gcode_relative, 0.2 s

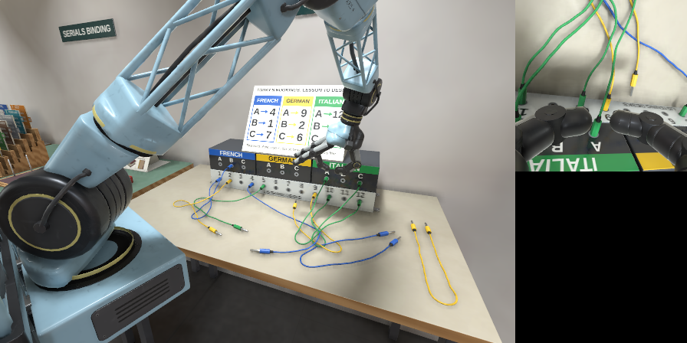R 760 -75 183, -1 26 -97, -52 83 23, 16, tips 0 -21 158, 30 124 157, 0 19 160, -30 125 157. Base. Camera 5 -466 501, 66 66 -36, 70 -72 -2

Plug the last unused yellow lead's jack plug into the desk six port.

G91 G1 X17.1 Y-48.5 Z3.7 A-1.1 B-0.5 C0.9 S16.2
